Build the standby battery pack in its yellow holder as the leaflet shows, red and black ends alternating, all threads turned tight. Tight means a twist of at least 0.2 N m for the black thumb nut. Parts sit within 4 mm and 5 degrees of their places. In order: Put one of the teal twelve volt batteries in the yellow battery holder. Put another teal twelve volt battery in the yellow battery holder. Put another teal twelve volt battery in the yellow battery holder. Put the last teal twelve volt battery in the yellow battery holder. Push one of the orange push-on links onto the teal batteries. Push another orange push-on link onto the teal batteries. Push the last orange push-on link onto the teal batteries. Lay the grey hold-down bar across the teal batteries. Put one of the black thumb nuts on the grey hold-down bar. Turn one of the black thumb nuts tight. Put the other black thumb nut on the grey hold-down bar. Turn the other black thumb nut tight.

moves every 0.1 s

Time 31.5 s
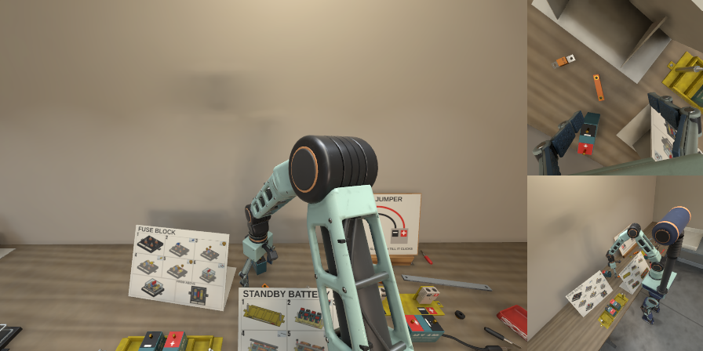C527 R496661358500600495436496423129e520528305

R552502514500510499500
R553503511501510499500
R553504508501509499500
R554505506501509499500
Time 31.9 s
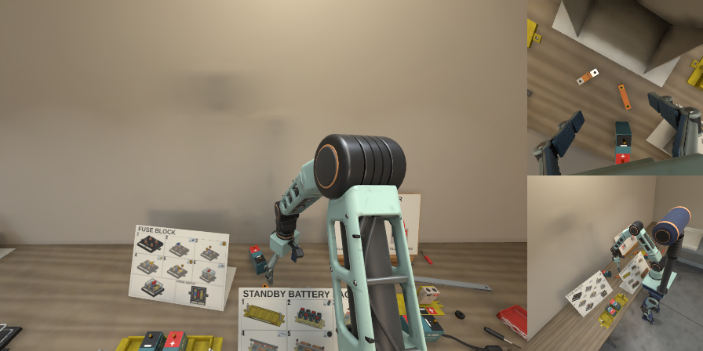C527 R520663363500600496426497433129e530528306

R554505504501510499500
R554504500501510499500
R554503497501510499500
R554502495501509499500
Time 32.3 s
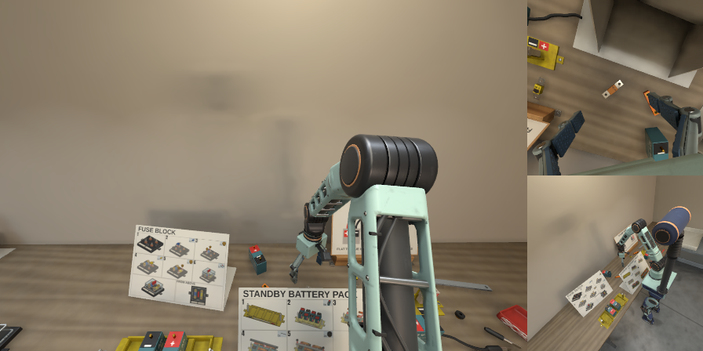C527 R544664362500600497416499445129e539528306

R553501492501509500500
R554500489500509500500
R553499486500509499500
R551499483501509499500
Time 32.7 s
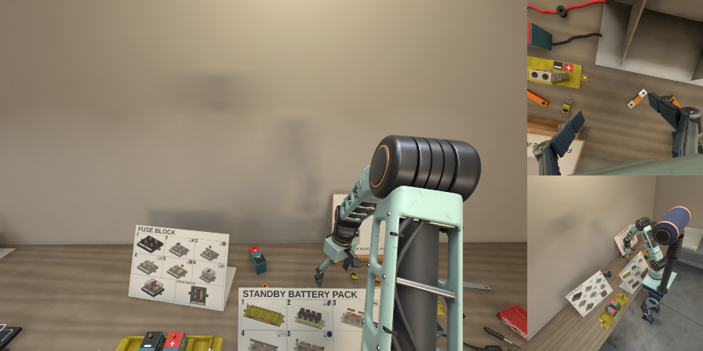C527 R567664357500600498409499458129e549528303

R550498481501509499500
R550497480501508499500
R551497480501508499500
R551497480500509500500
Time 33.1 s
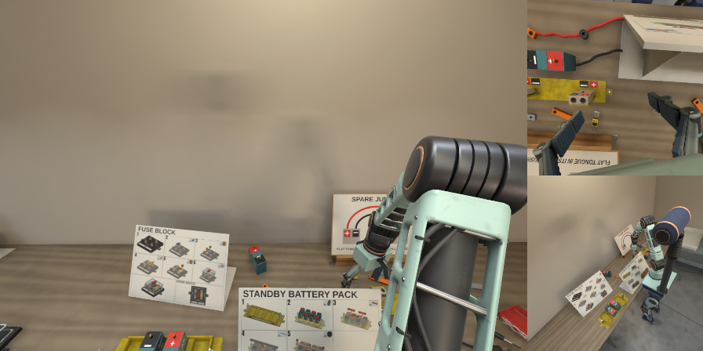C527 R590663348500600499405500470129e558527298

R551497479500509500500
R550497480501508500500
R550497479501509499500
R550497480500509499500
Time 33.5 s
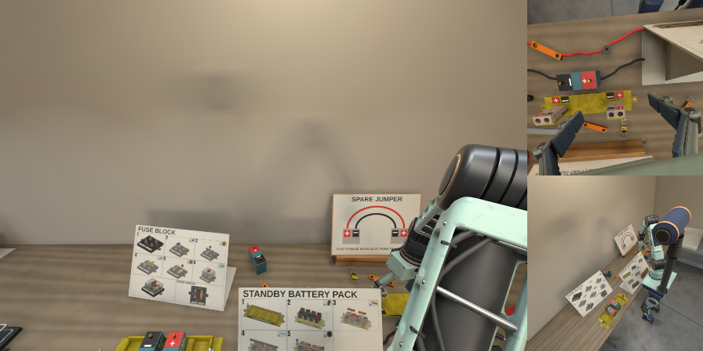C527 R612662338500600500401500483129e568529294

R550498480500508500500
R548502481500508500500
R541512484500509499500
R529519489500508499500
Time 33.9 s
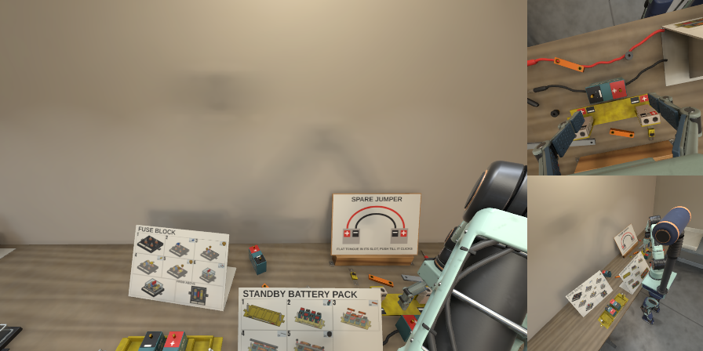C527 R632665331500600500400500496129e578534293

R516518494500505499500
R507512498
R502507500500501499500
hold
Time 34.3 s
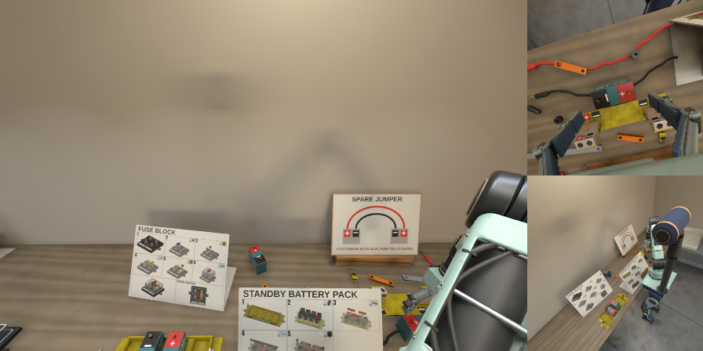C527 R635670329500600500400500499129e582538294

R500501501
hold
R500500500
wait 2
R501513497
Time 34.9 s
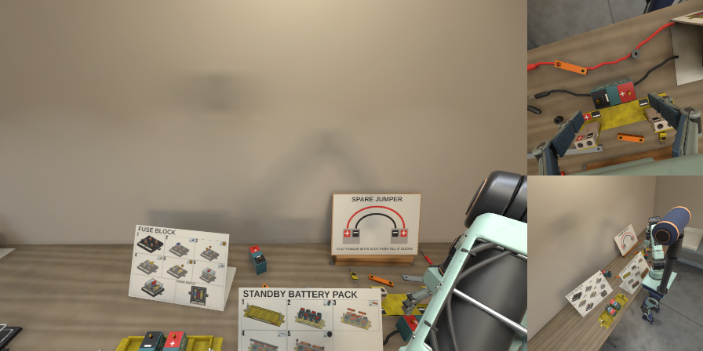C527 R635670329500600500400500499129e582538294

R502525495
R501533495
R501532497
R500524498
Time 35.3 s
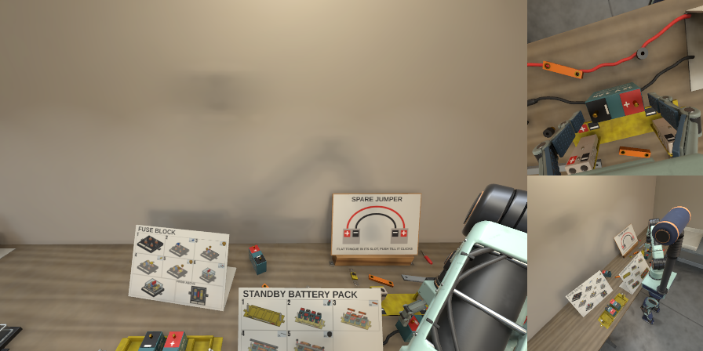C527 R635684327500600499400500499129e587545297

R500515499
R500508500
R500505500
hold
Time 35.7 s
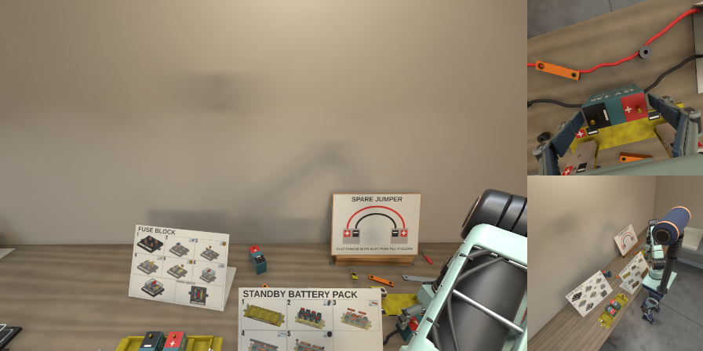C527 R635687327500600500400500499129e589548298

R500500500
R500500500500500500468
hold
R500500500
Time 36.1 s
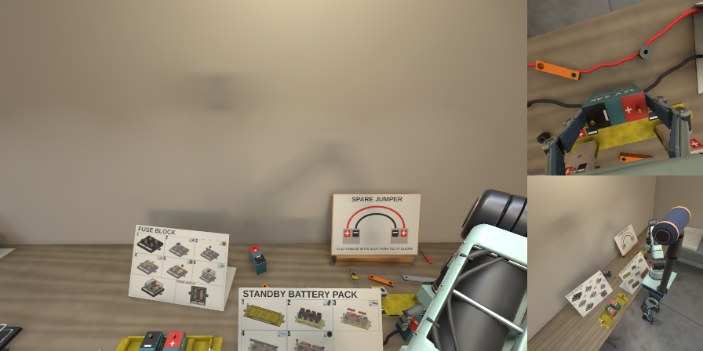C527 R635688327500600500400500499111e589548298

hold
hold
hold
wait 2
R497487502501499500500
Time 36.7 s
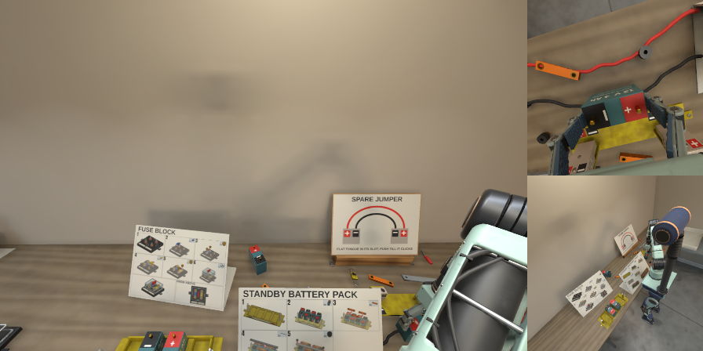C527 R635688327500600500400500499109e589548298

R494473504501498500500
R491458507501498500500
R487449508500497500500
R485446509500496500500
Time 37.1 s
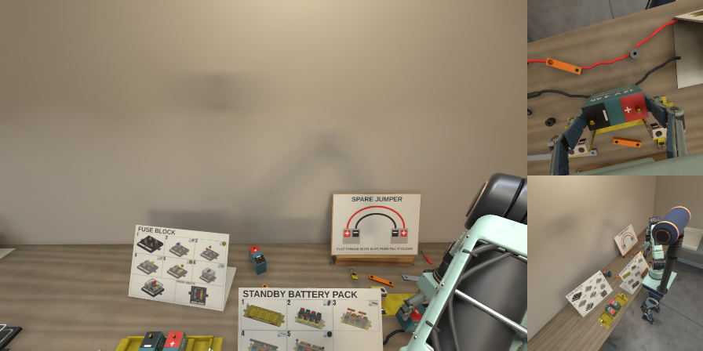C527 R631672330500600501400500496109e581538294

R481448510500496500500
R475454512500495500500
R467460514500493500500
R460468517500492501500
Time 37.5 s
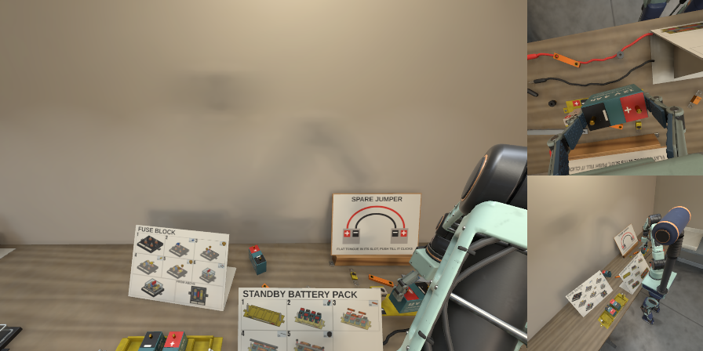C527 R620652335501600501401501488109e568526288

R456476519500491501500
R455481520500491500500
R453482519500491500500
R451481518500490501500
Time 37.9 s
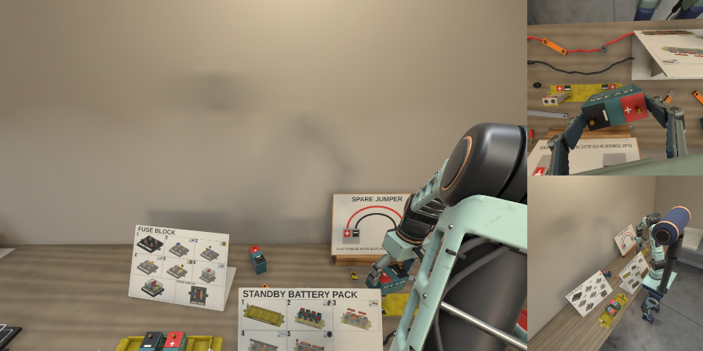C527 R600643344501600501403501474109e557521286

R452480516500490501500
R451480514500490500500
R451479511500490500500
R451478507499490501500
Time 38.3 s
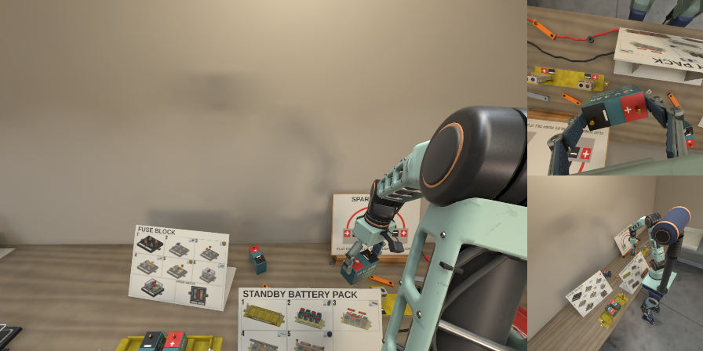C527 R578634350501600501409501459109e547517282

R452478503499489501500
R452477500499489500500
R452476496499489500500
R452476493500489501500
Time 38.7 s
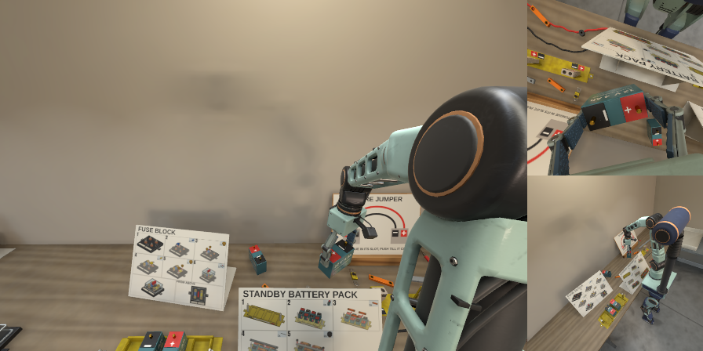C527 R560626351501600500416501446109e539513275

R454476491500489501500
R452477489499489501500
R452479488498489501500
R450481487499489501500
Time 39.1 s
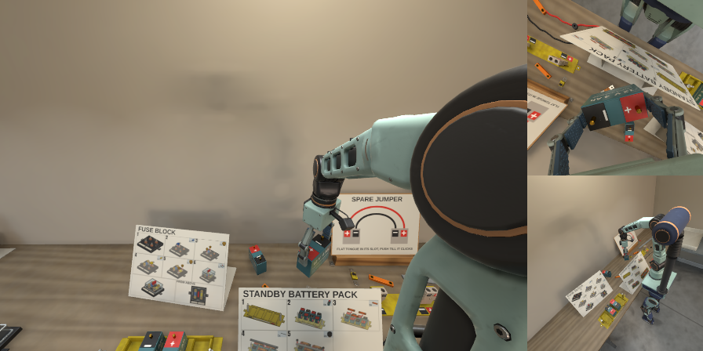C527 R536616346500600498427499431109e533511266

R450484486499489500500
R451488484499489500500
R451490484499490501500
R449492483499490501500
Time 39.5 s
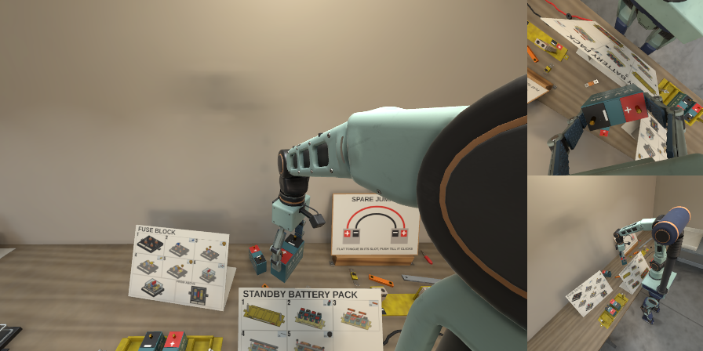C527 R513610340501600498440499420109e529510259

R449494482499490501500
R449496482499490501500
R450498482499491501500
R450499482499491501500
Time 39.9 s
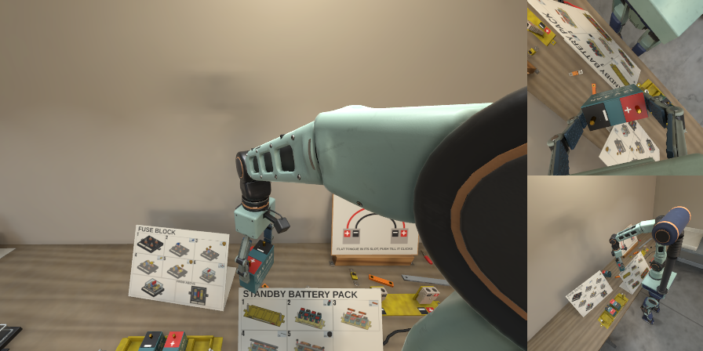C527 R491609332501600496452497412109e527511259

R451499482499491501500
R451498482499491502500
R450500481499491502500
R453507481500490501500
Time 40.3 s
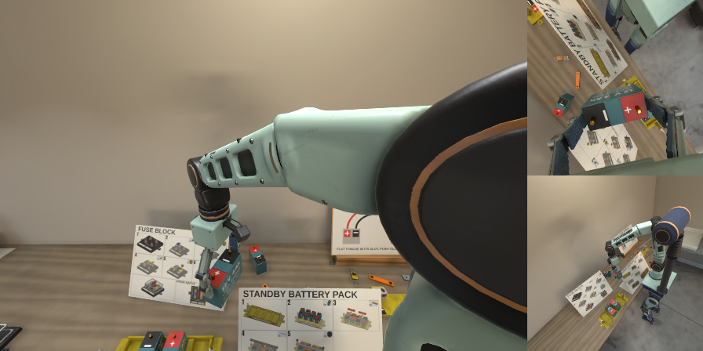C527 R468609324501600495465496406109e525511265

R457516481500490501500
R466528483500490501500
R476539484500490501500
R484547486501491502500
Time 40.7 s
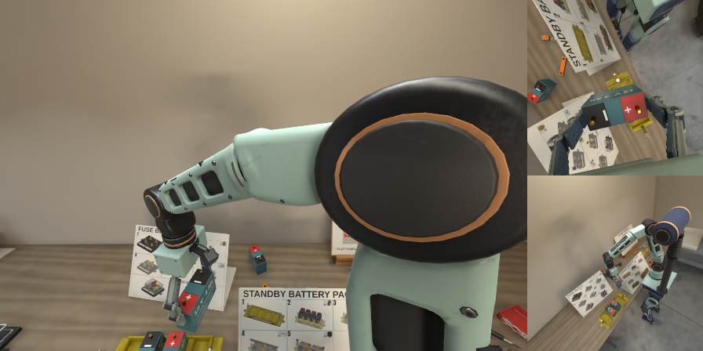C527 R454620317501600496478496402109e520514276

R489548488502492502500
R492549488502492501500
R493548489501492500500
R493543490501492500500
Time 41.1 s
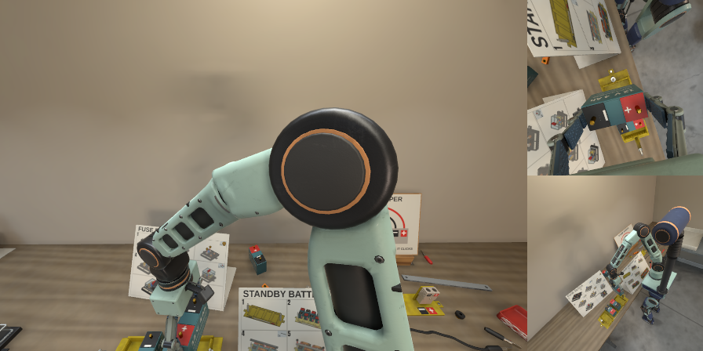C527 R448642311500600498491498400109e512519287

R494538491501493501500
R496527493501496501500
R498515496501498500500
R499506498500498500500
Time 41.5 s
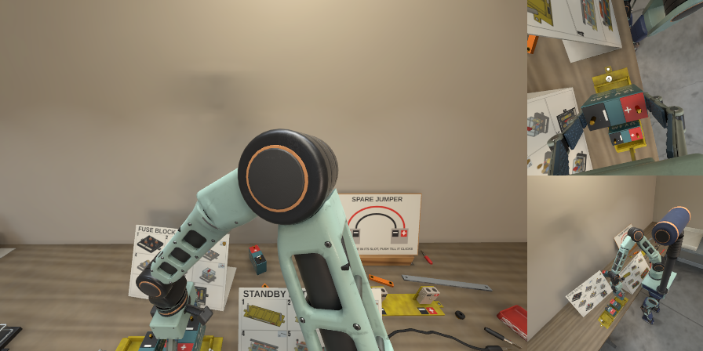C527 R446657307500600500500500400109e505524292

R500502499
R501500500
hold
hold
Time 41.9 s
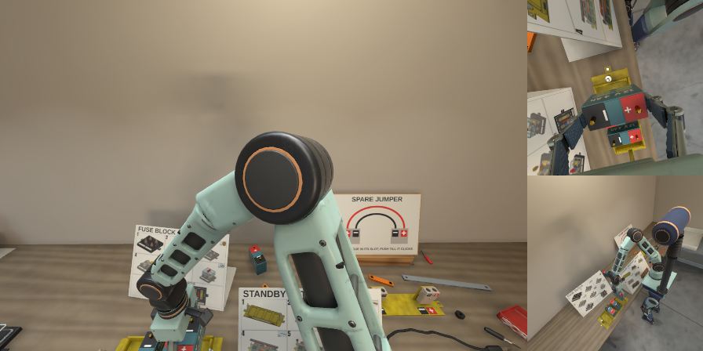C527 R446659307500600500501500400109e504525293

hold
hold
R499508502
R499519504
R499530504
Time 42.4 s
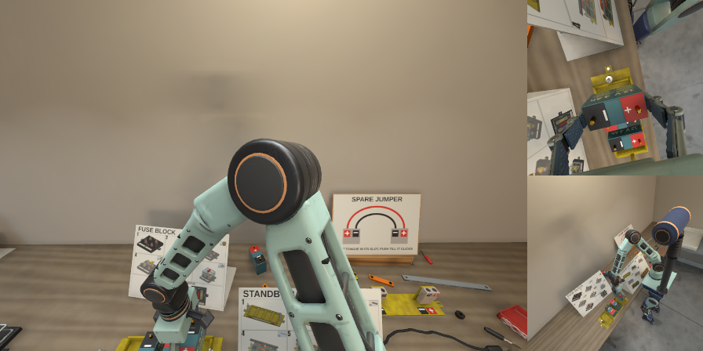C527 R445666308500600500501500400109e502527296

R499536503
R500535501
R500530500500500500500
R500521499
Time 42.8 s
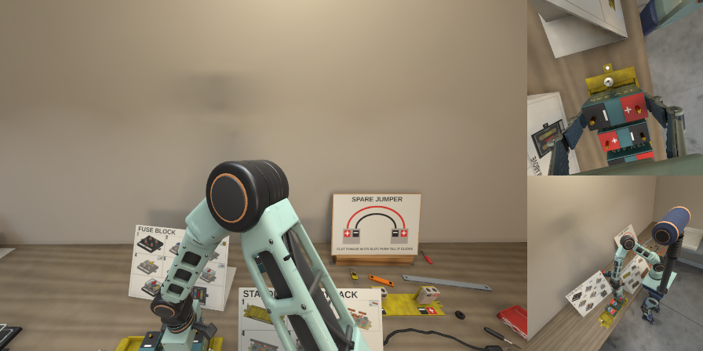C527 R445680308500600499501499400109e492536302

R500513499
R500508500
R501507500
R500504500
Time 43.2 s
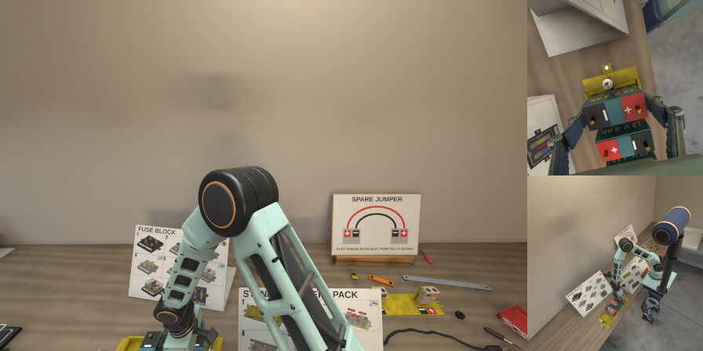C527 R445686308500600499501499400109e489539303

R500502500
hold
hold
R500498500
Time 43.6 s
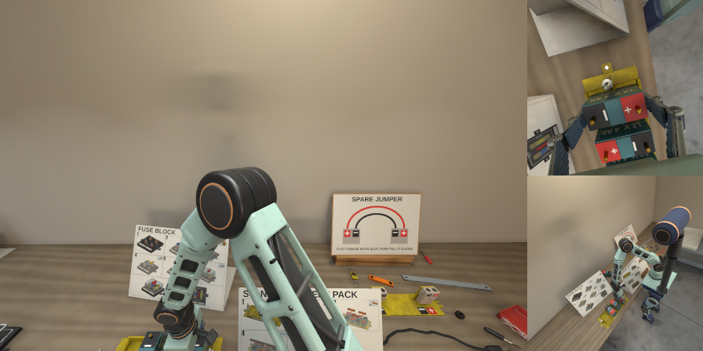C527 R445686308500600500501500400109e488539303

R500498500500500500500
hold
hold
R500500500500500500520
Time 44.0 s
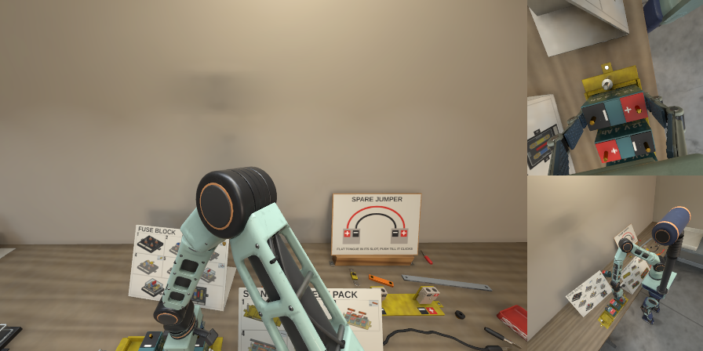C527 R445686308500600500501500400109e488539303

hold
hold
hold
hold
hold
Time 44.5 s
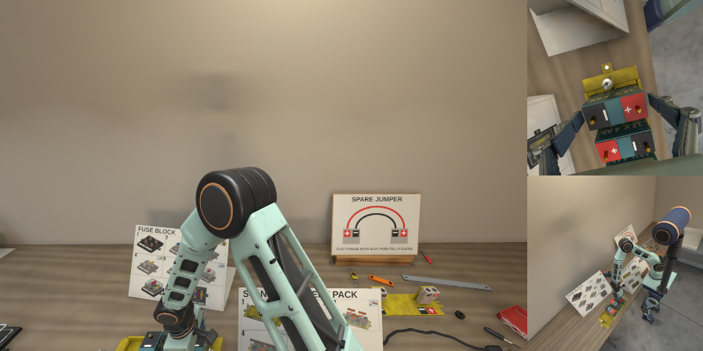C527 R445686308500600500501500400129e488539303

R500496501
R499486504
R500473509
R502462515500499500500
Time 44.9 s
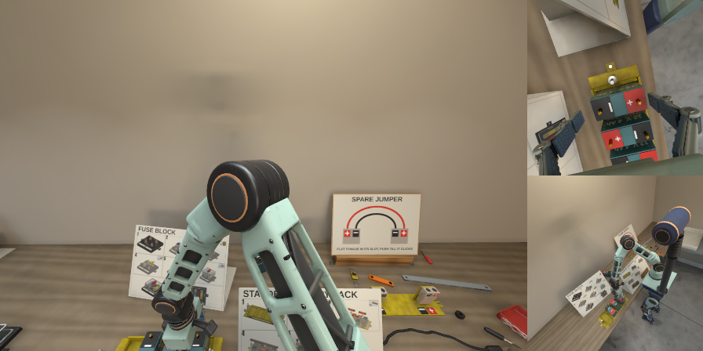C527 R445677311500600500501500400129e492536302

R505457520500498500500
R510457523500497500500
R516459526500496500500
R520463528500496499500
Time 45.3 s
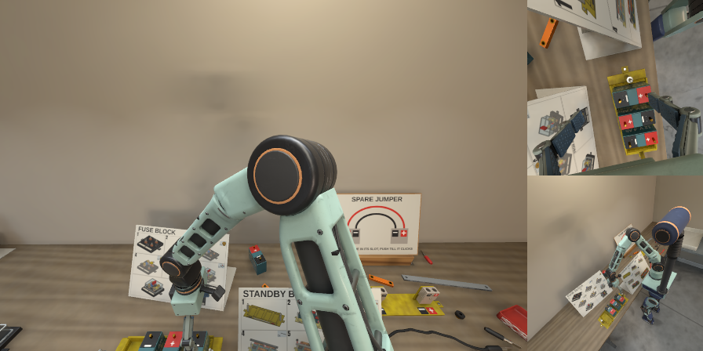C527 R450659322500600501506501400129e507527299

R522464530500496499500
R522464531499495500500
R521464530499495500500
R520464529499496499500
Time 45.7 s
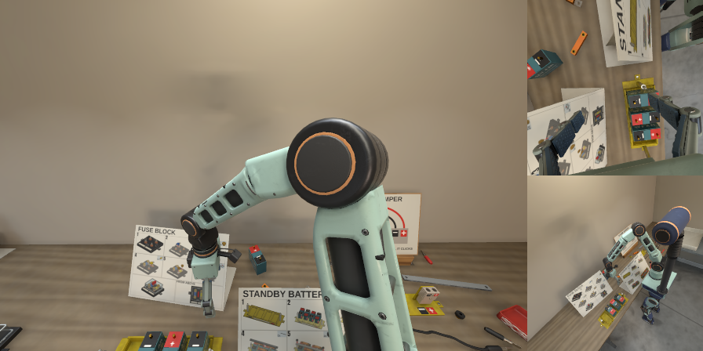C527 R460643335500600500513500401129e519522296

R519462530499496499500
R518463532499495500500
R519469535499495500500
R521481541500495500500
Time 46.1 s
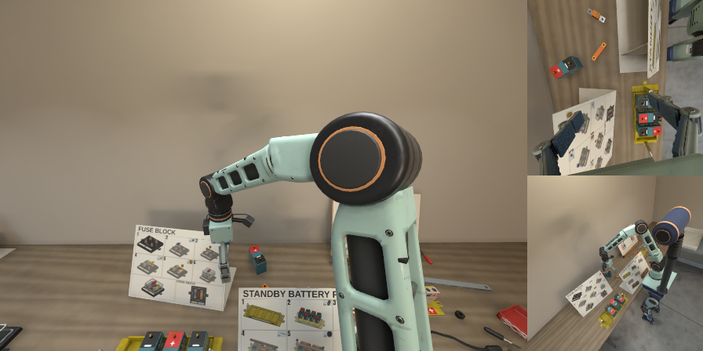C527 R468628350499600499520499402129e525520294

R522495545500495499500
R522505546500495499500
R522511547501496500500
R522512547501496500500
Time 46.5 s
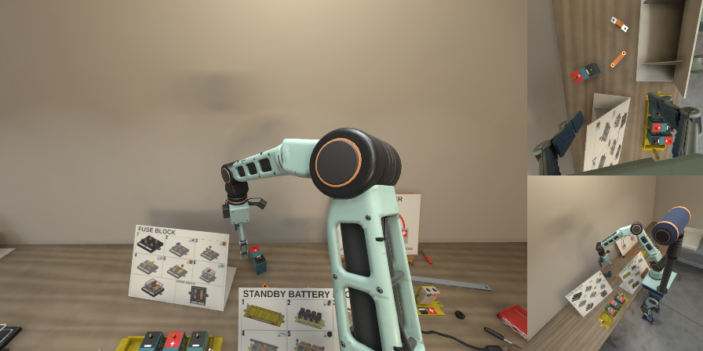C527 R478630370500600499527499404129e529527305

R522514546501496500500
R519520543501495500500
R517528539502495500500
R513536532502496500500
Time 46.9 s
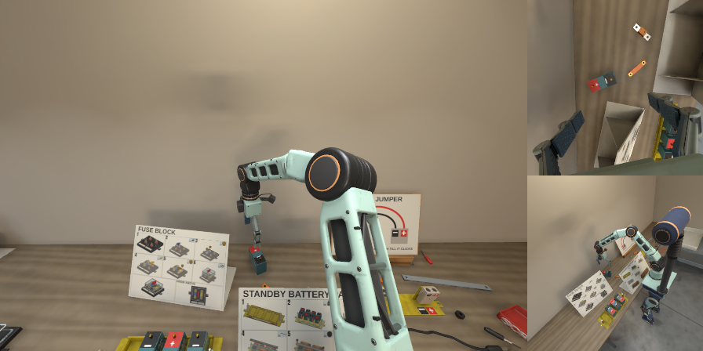C527 R486638386500600499534499406129e531538318

R509543526501496500500
R505548520501496500500
R502547515502497501500
R502541512502497500500e502525516
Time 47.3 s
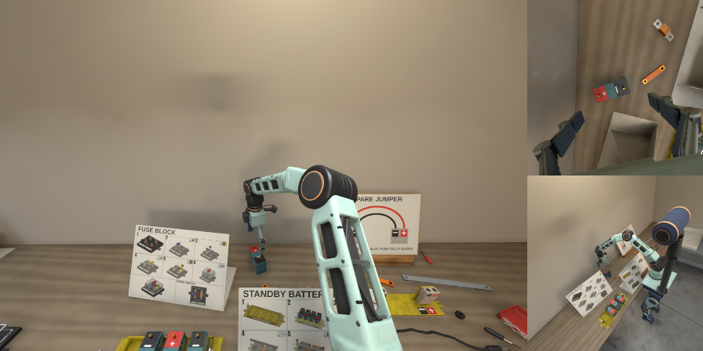C527 R489660396500600499540499408129e531551328

R502533509501497500500e501522514
R501522506
R500513504
R500507502
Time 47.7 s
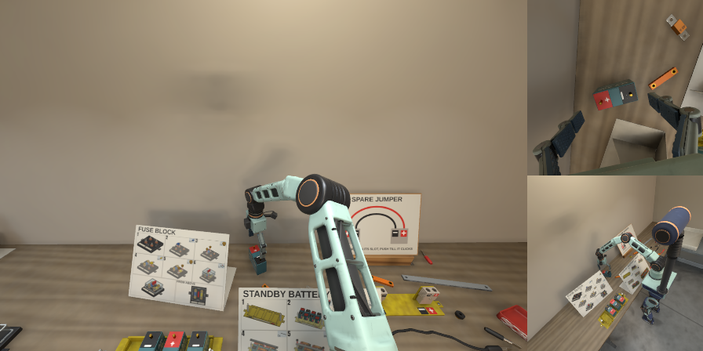C527 R490669399500600499542499409129e531558333

R500504501501499500500
hold
hold
hold
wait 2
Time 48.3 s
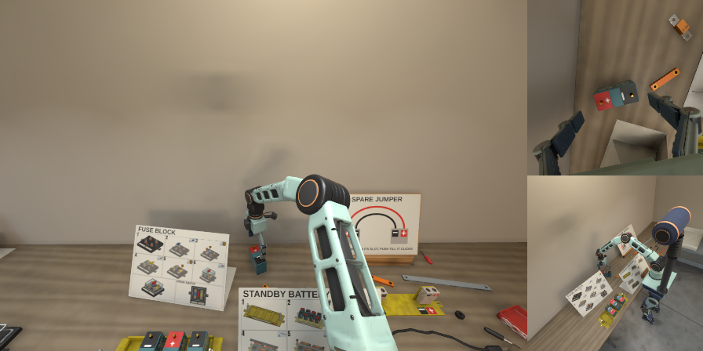C527 R490670399500600500543500409129e530558333

R501512499
R502525498
R501533499
R501532499
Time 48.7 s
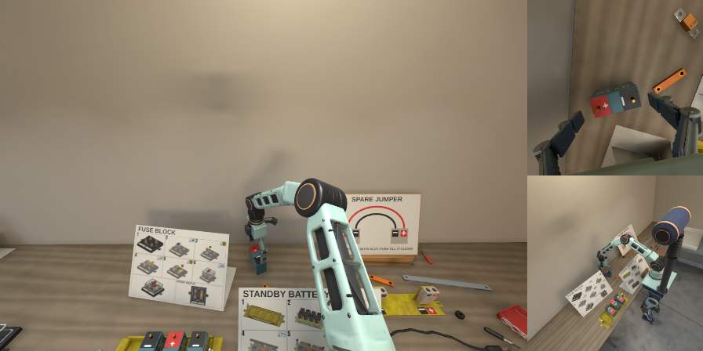C527 R490677398500600500543500410129e530563335

R500524500
R500515500
R500509500
R500505500
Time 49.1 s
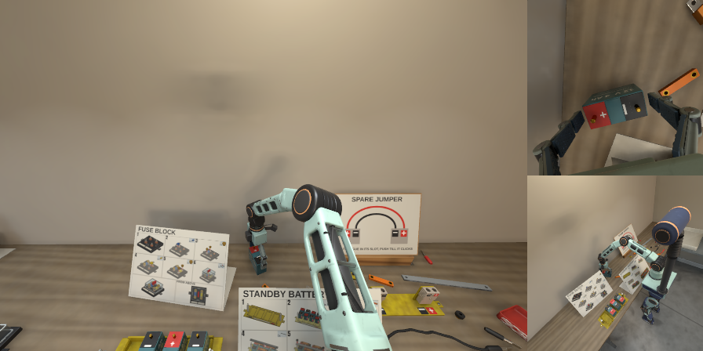C527 R490687398500600500543500410129e529567337

R500502500
hold
R500500500500500500468
hold
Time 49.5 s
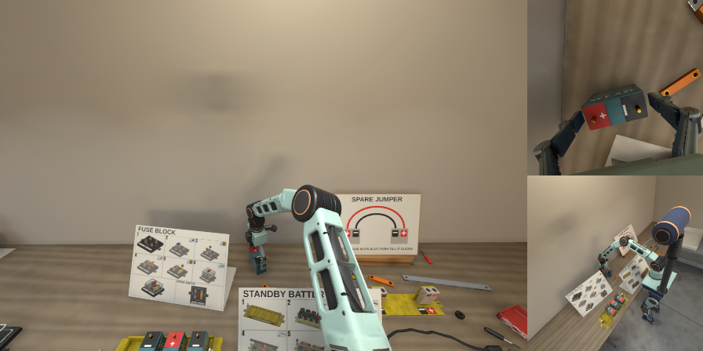C527 R490687398500600500543500410127e529568337

hold
hold
R500500500
hold
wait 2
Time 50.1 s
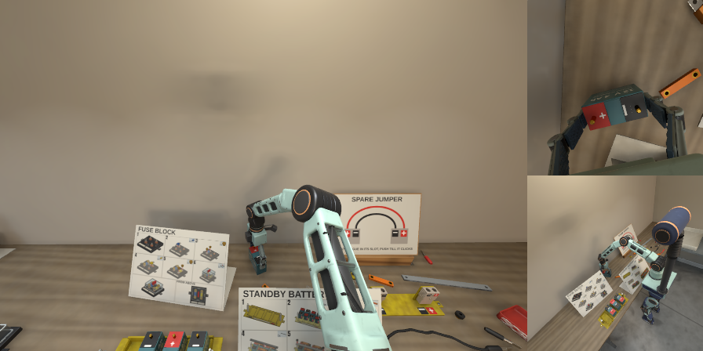C527 R490687398500600500543500410109e529568337

R500488496500501500500
R500474492
R500457489500502500500
R500447485500502500500
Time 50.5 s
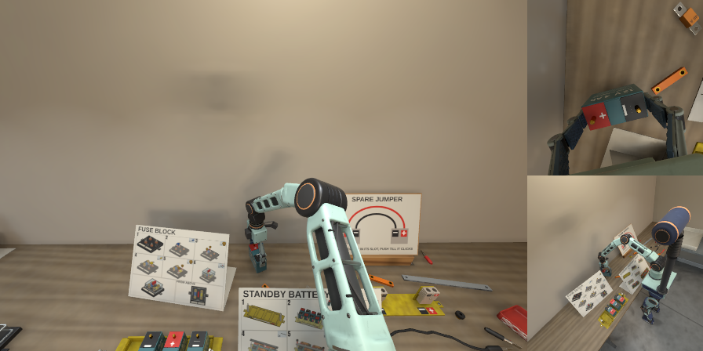C527 R490678395500600500541500409109e530560333

R500444484500502500500
R501446484499502500500
R500447485499502500500
R500447485500503500500
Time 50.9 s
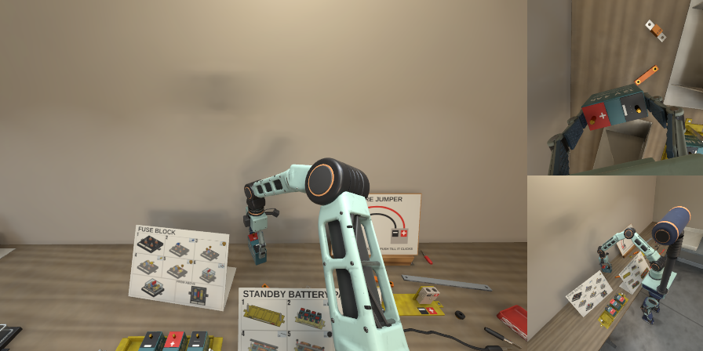C527 R490655388500600500538500407109e533543323

R500446484
R499447483499502500500
R495450480499503500500
R490456475500503500500
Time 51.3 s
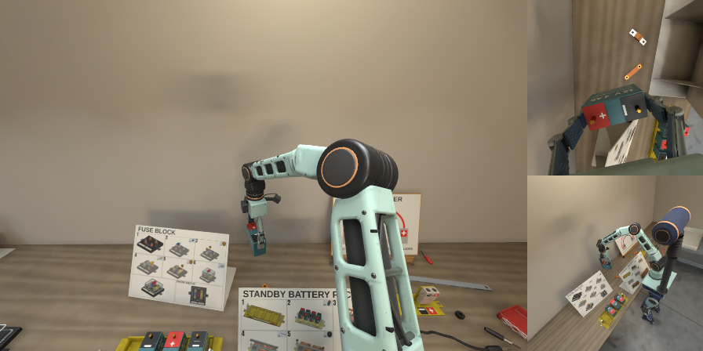C527 R490632381500600500534500406109e534531311

R481470466500503500500
R474486460499504500500
R469500459498504499500e491491485
R467507459498503500500
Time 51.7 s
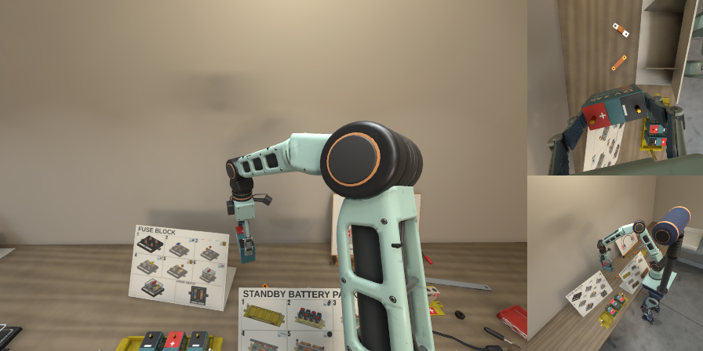C527 R479625364500600500528500404109e531524300

R468510460499503500500
R466509458499503500500
R466510461499503500500
R464512463499504500500
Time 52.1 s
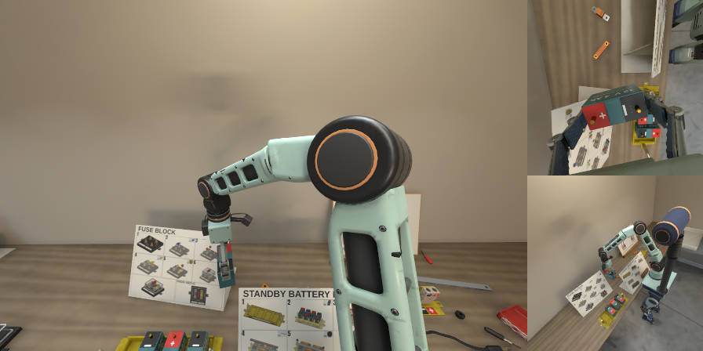C527 R464630347500600499524499403109e524522296

R462513467499504500500
R460514470500503501500
R457516475500504501500
R456517479500504500500
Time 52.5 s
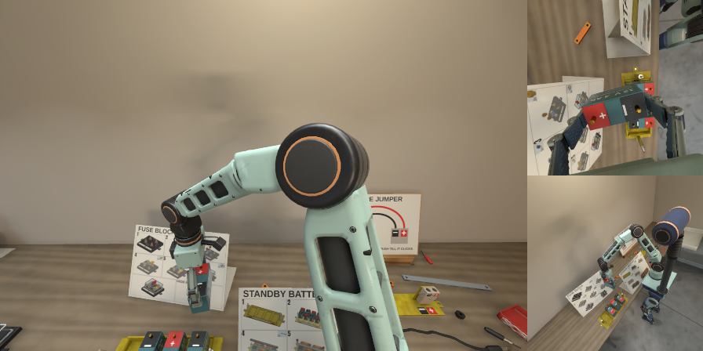C527 R449637334500600498519498402109e514525298

R453518482500504501500
R452518483501504501500
R453514482501504501500
R453511481501504501500
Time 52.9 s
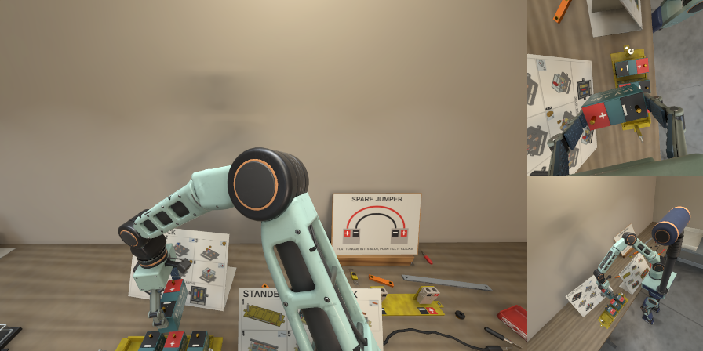C527 R425646325501600499511499401109e498533303

R453506479501504501500
R452503477501504501500
R453501476501503501500
R455502475501503501500
